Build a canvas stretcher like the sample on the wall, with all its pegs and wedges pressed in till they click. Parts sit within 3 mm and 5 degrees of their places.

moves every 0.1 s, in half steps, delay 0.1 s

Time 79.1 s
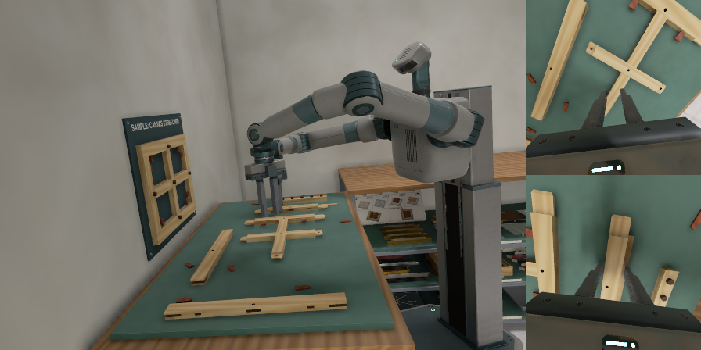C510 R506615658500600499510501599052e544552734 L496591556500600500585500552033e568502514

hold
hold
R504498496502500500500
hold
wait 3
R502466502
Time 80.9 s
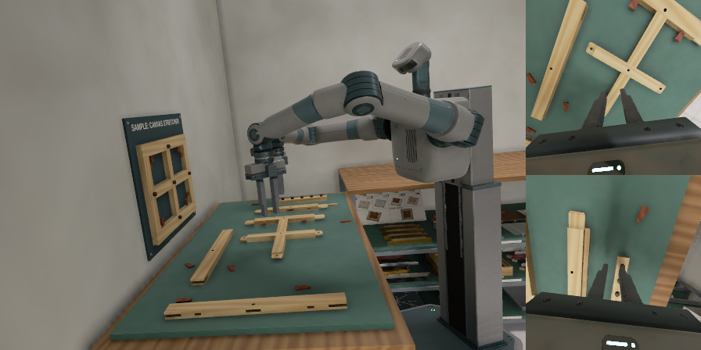C510 R510604686500600500511500599026e558546753 L496591556500600500585500552033e568502514

R506520524
R503516506
R502510500
hold
hold
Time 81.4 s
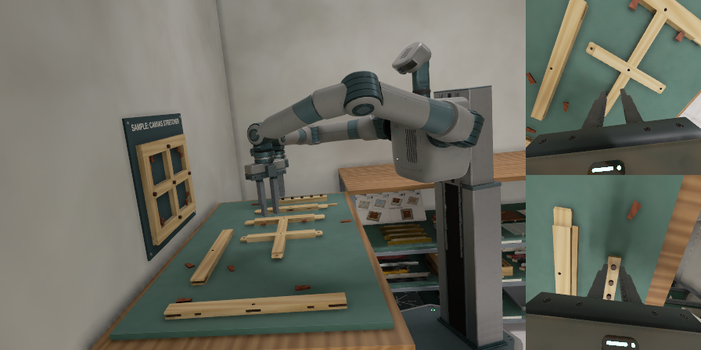C510 R510608690500600500511500599026e562546757 L496591556500600500585500552033e568502514

hold
R504504498
R504510498
R502516498
R502520498
hold
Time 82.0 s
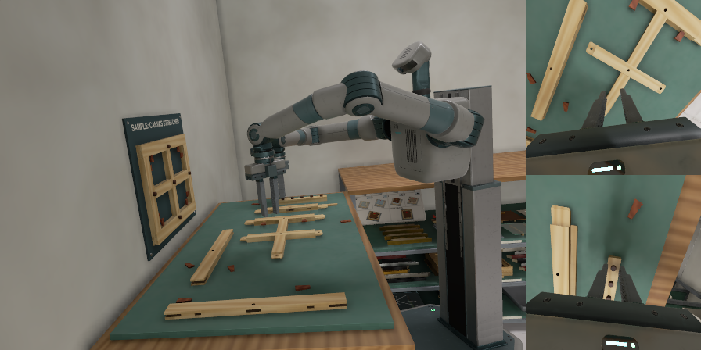C510 R510611690500600500511500599026e562548757 L496591556500600500585500552033e568502514

R502508500
R502500500
hold
hold
R502498498500500500474
hold
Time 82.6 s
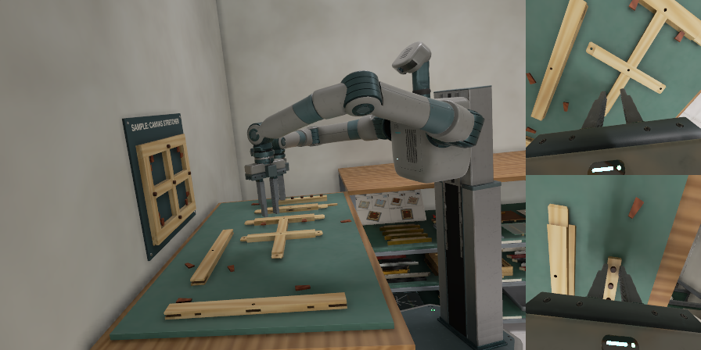C510 R510612690500600500511500599026e563548757 L496591556500600500585500552033e568502514

hold
hold
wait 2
R504454498
R503414492
R501400462
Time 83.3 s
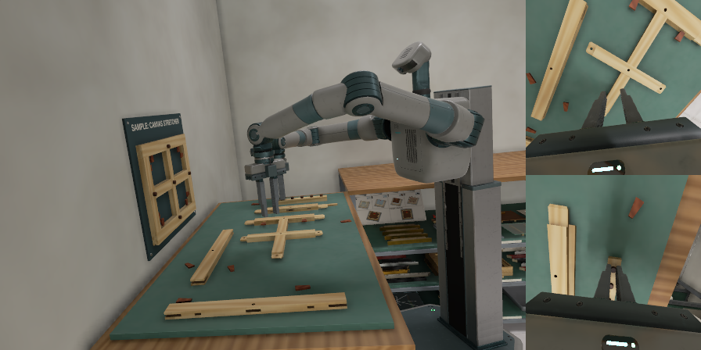C510 R510609690500600500511500599012e562546757 L496591556500600500585500552033e568502514

R500416426
R498444382
R495462352e409486393
R498478336e407492379
R497486330e410494367
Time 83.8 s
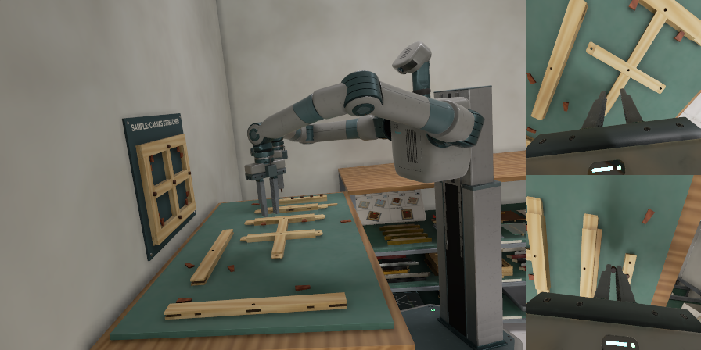C510 R509595674501600500511500599012e551543746 L496591556500600500585500552033e568502514

R499496327e418498360
R497502328
R497508328
R498516332
R500524356
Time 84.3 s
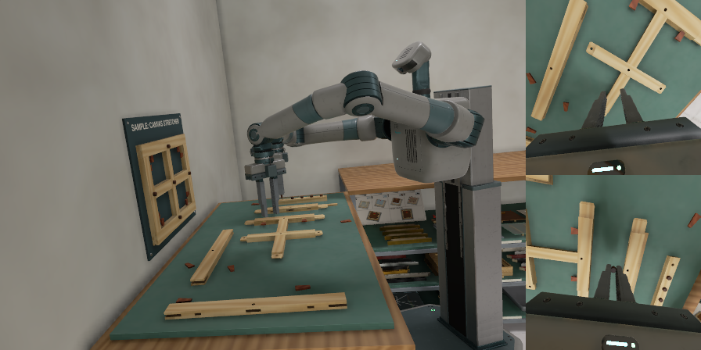C510 R508595639501600501511499599012e535542717 L496591556500600500585500552033e568501514

R500530388
R500528432
R501524468
R501516492
R502510500
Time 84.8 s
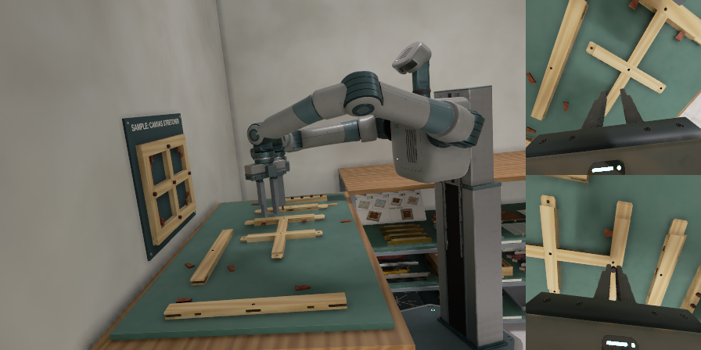C510 R507600617501600501511499599012e529545698 L496591555500600500585500552033e568501514

R502506502
hold
hold
hold
hold
hold
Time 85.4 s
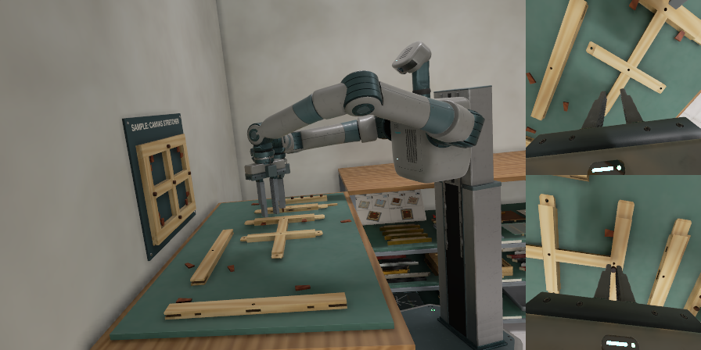C510 R507602617500600500511500599012e529546698 L496591556500600500585500552033e568501514

hold
R502498502
hold
hold
R502498502
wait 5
R502510500
R502524500
R504532500
R502528500
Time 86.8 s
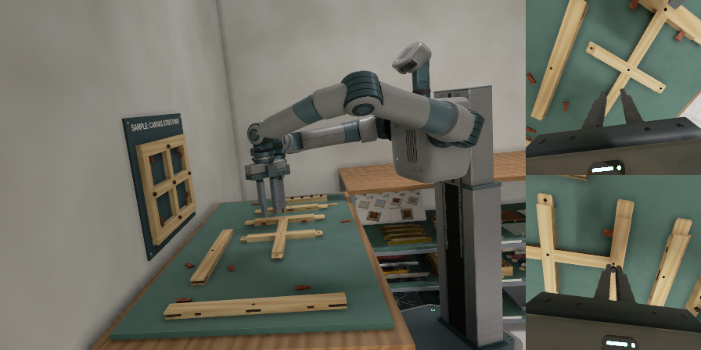C510 R507605617500600500511500599012e529548698 L496591556500600500585500552033e568501514

R502522500
R502516500
R502512500
R502508500
hold
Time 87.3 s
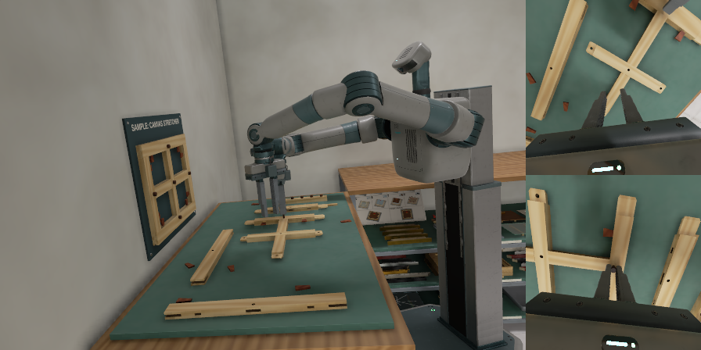C510 R507609617500600500511500599012e530550698 L496591556500600500585500552033e568501514

hold
hold
R502508502
R502516502
R502524502e502510502
R502528500
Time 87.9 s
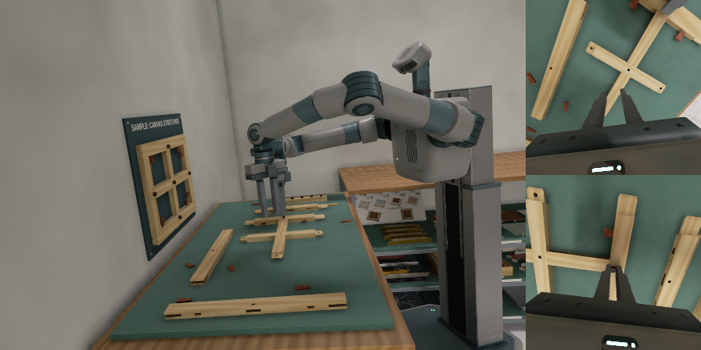C510 R507611617500600500511500599012e530552698 L496591556500600500585500552033e568501514

R502528500
R502532500
R502528500500500500500
R504524500
hold
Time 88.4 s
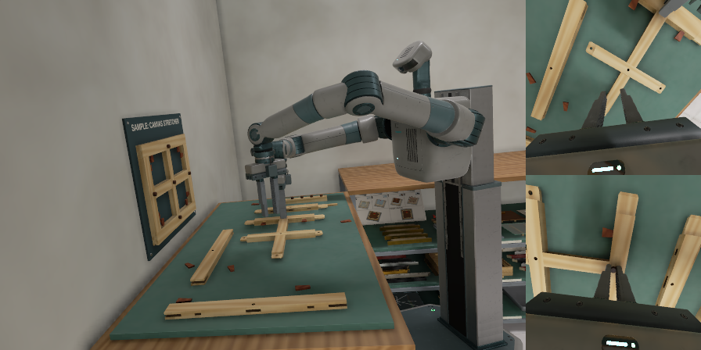C510 R507613617500600500511500599012e530552698 L496591556500600500585500552033e568501514

hold
hold
R504506500
R504498500
R504494500
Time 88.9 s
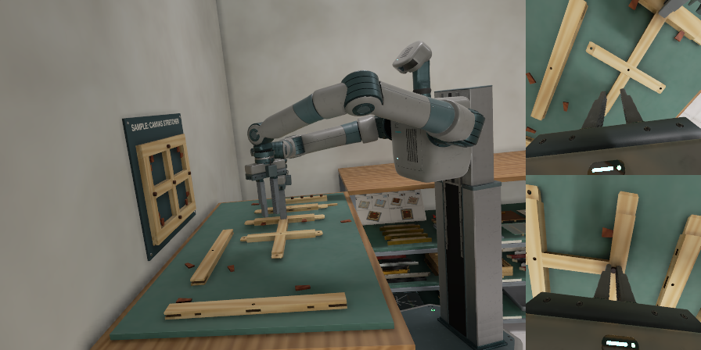C510 R507613617500600500511500599012e530552698 L496591556500600500585500552033e568502514

R504494500500500500514
hold
hold
hold
hold
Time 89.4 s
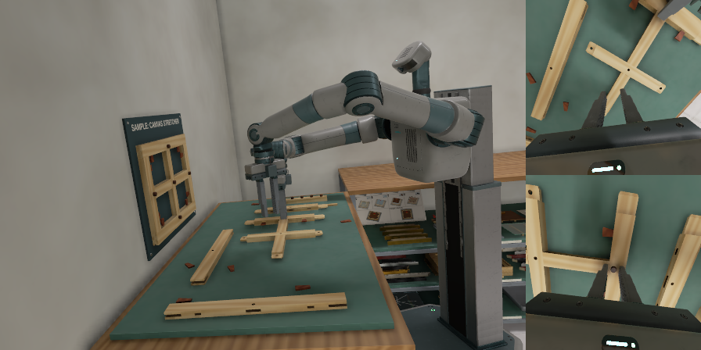C510 R508613617500600500511500599026e530552698 L496591556500600500585500552033e568501514

hold
R502478500
R501458506500500500507
R489442535500506500500
R474440572500512500500
R456448614500520500500
R446460643500524500500e529472604
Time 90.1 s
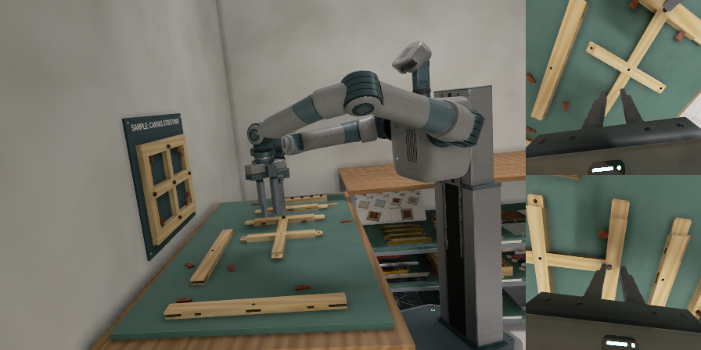C510 R505604624500600500515500599033e531547706 L496591555500600500585500552033e568501514

R439472660500528500500
R438482664500528500500
R438490666500528500500
R438496666500528500500
R438500666502528500500
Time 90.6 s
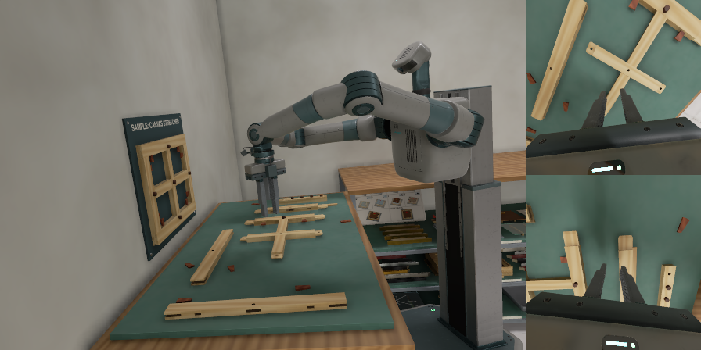C510 R493600653500600499532500595033e538544725 L496591556500600500585500552033e568501514

R438506666502528500500e542496569
R438522664502528502500e537502557
R439536660502528502500e532510545
R449544637502524502500e523516530
R459540608502520502500e513516517
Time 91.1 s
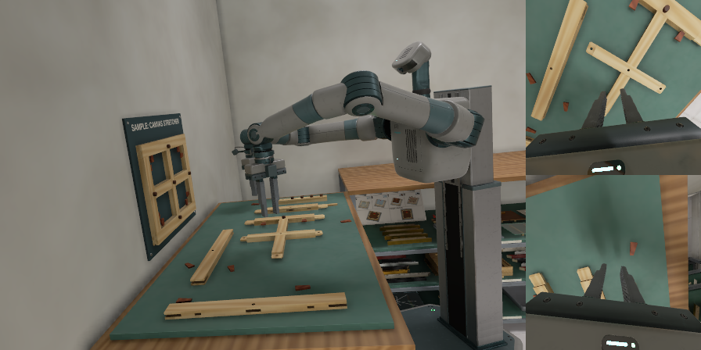C510 R479604691501600499552500585033e548545741 L496591556500600500585500552033e568501514

R476532566e507512507
R488526529
R499516508
R502510500
hold
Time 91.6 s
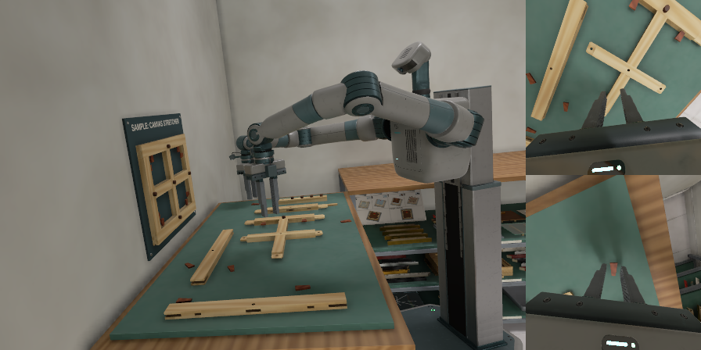C510 R474610702500600500558500581033e549547743 L496591556500600500585500552033e568502514

hold
hold
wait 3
R502496496
hold
hold
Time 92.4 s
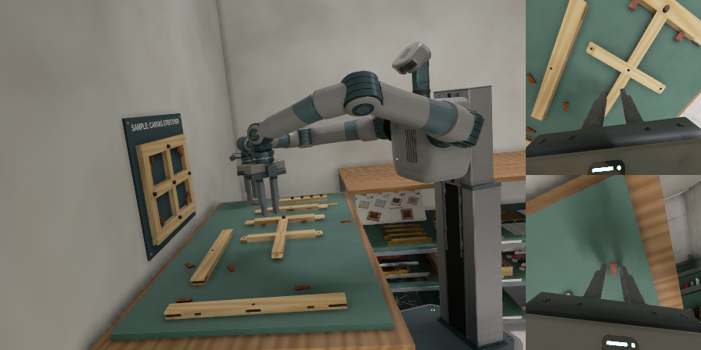C510 R474611702500600500558500581033e549547743 L496591556500600500585500552033e568502514

hold
R502518500
R500538500
R500544500
R500534500
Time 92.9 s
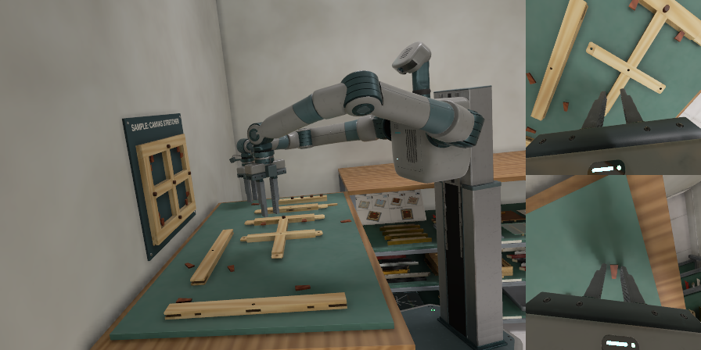C510 R474614702500600500558500581033e549548742 L496591556500600500585500552033e568502514

R502516498498500500500
hold
hold
hold
R504498498500500500467
hold
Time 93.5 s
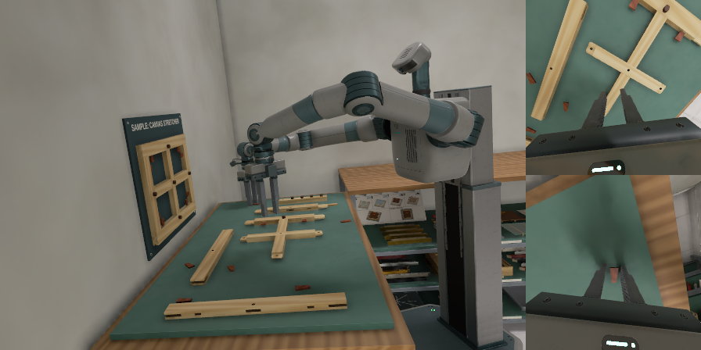C510 R474618702500600500558500581033e549550742 L496591556500600500585500552033e568502514

hold
R502498498
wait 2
R502458498
R506422496500496500500
R528404474500476500500
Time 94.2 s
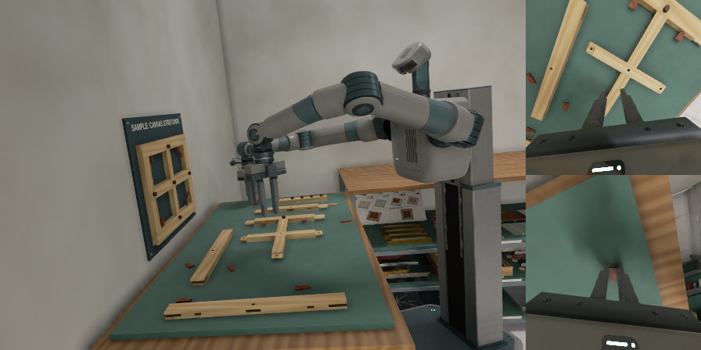C510 R474615702500600500558500581019e549550742 L496591556500600500585500552033e568502514

R556418447502452500500e503468506
R585440416502426500500e505476508
R604454397500408500500e500482502
R617470384500396498500e498492498
R622482379500390498500
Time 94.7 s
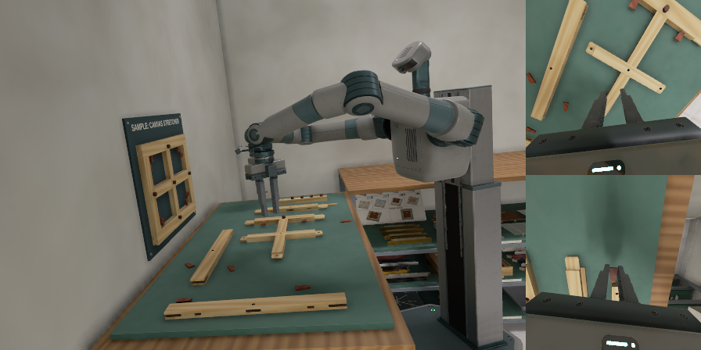C510 R487601688499600500518500598019e550544745 L496591556500600500585500552033e568501514

R624492377500390498500
R624498375500390498500
R624504375500390498500
R626514375500388498500
R626532375500388498500e458522433
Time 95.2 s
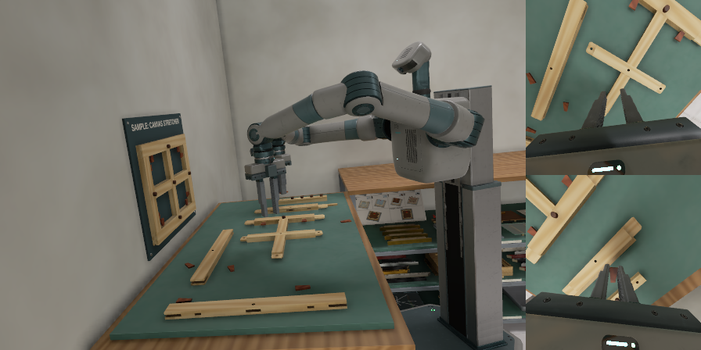C510 R512600663499600500443499582019e547544740 L496591556500600500585500552033e568502514

R622548379500392498500e455528422
R606552397500408498500
R583544419500428498500
R552534449498454498500
R526526476
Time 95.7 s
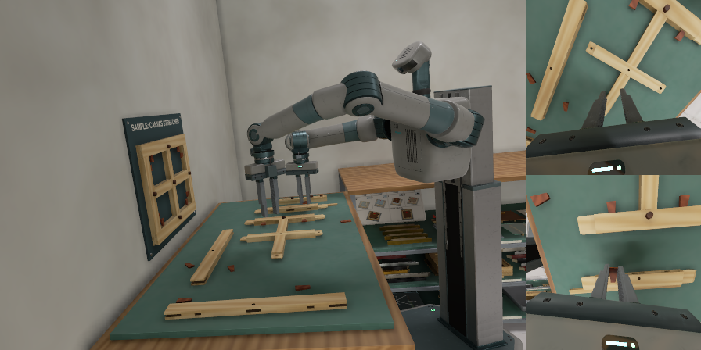C510 R533609641499600500404499529019e539549726 L496591556500600500585500552033e568502514

R511518491
R504510498
hold
hold
R502500500
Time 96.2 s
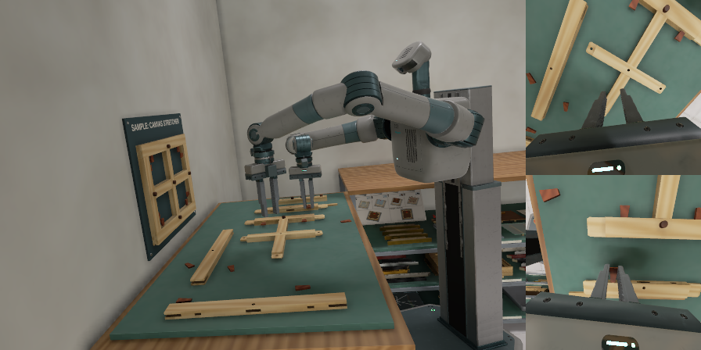C510 R535612639500600499403500523019e538552724 L496591556500600500585500552033e568501514

hold
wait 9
R502514502502498500500
R500526502
R502526504
R501514506500498502500
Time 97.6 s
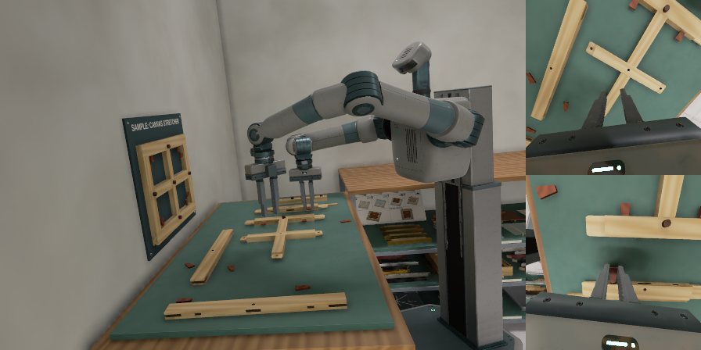C510 R535615640500600500402500522019e538553724 L496591556500600500585500552033e568502514

R503504510
R503500514
R505498516
R503498516
R503498512
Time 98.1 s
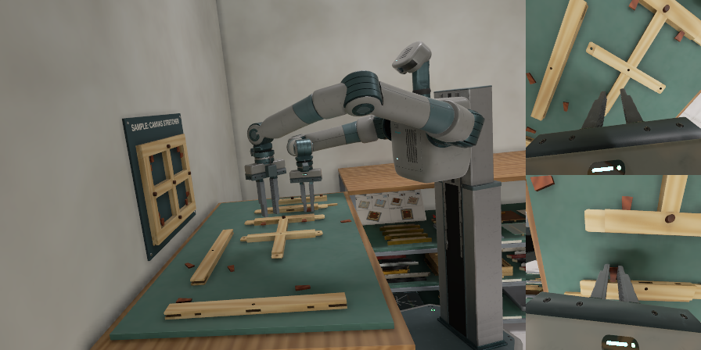C510 R535616642500600500402500521019e540554726 L496591556500600500585500552033e568502514

hold
hold
hold
R503498510
R504500520
R504500526
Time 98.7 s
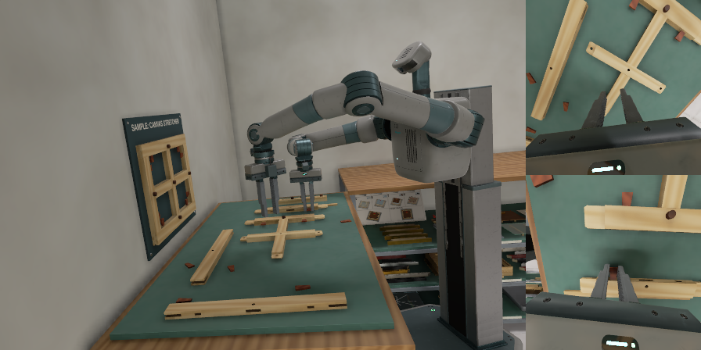C510 R535616644500600500402500521019e541554728 L496591556500600500585500552033e568502514

R506502526
R504504528
R504504524
hold
hold
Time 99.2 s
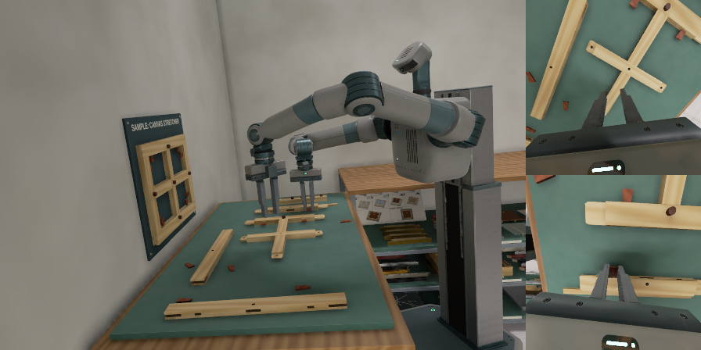C510 R536616645499600498402500521019e543554732 L496591555500600500585500552033e568501514

hold
hold
R503500510
R502498500
hold
R502498500504500498514
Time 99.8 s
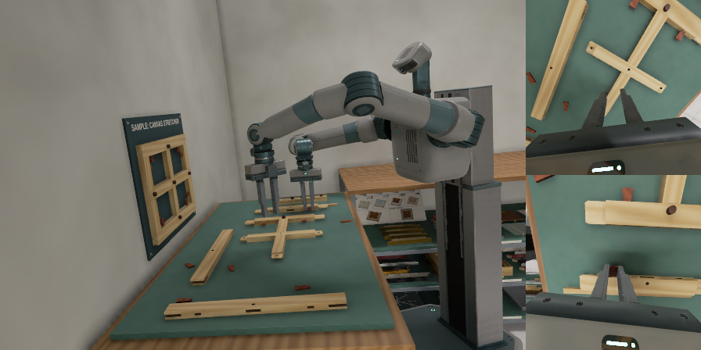C510 R536616645499600498402500521019e543554731 L496591555500600500585500552033e568501514

hold
R502498502502500500500
hold
hold
hold
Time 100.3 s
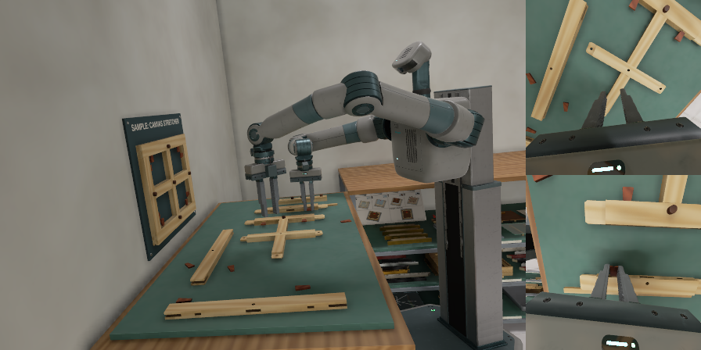C510 R536616645500600500402500521024e542554730 L496591556500600500585500552033e568502514

hold
hold
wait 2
R502464498
R500434504500504500493
R492422525500526500500
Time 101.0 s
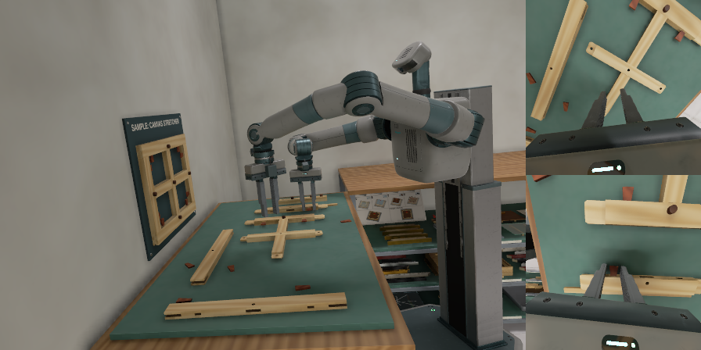C510 R536615645500600500402500521033e542554730 L496591556500600500585500552033e568502514

R485436554500552500500
R473454587500582500500e542466571
R467468609500604500500
R462480622500616500500
R462490624500622500500
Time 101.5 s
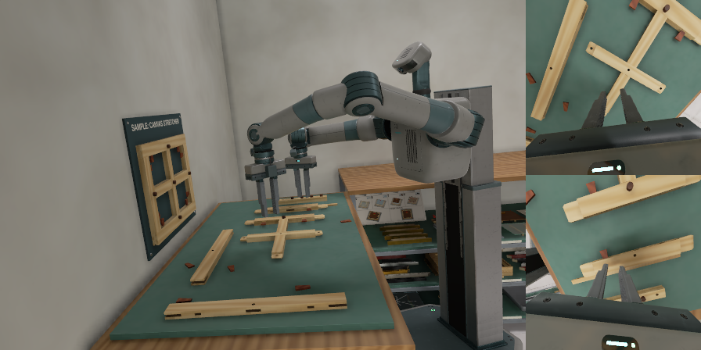C510 R531603660500600500424500564026e550545744 L496591556500600500585500552033e568502514

R461500626500622500500
R462510622500618500500
R469516607500602500500
R477520582502580500500
R486522549502550500500
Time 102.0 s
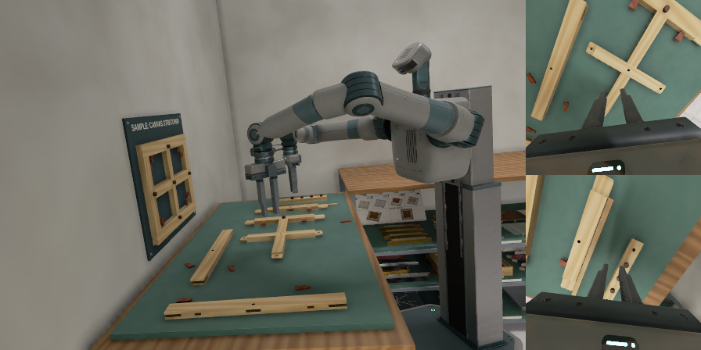C510 R523604683500600499490501599026e563545758 L496591556500600500585500552033e568502514

R494522523
R499516506
R502510500
hold
hold
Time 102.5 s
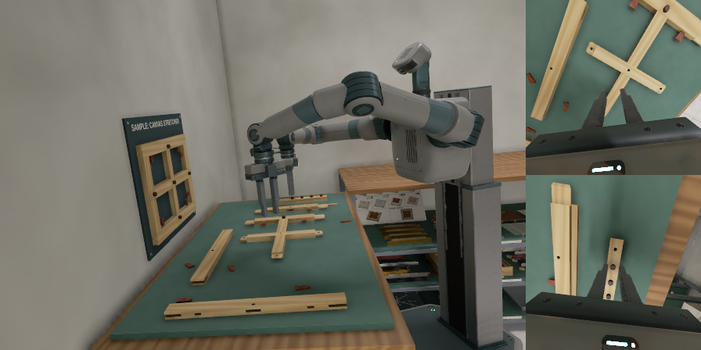C510 R521608689501600500512500599026e567546761 L496591556500600500585500552033e568502514

hold
R502504498
R502510498
R502516498e498502498
R502520498500500502500e500504500
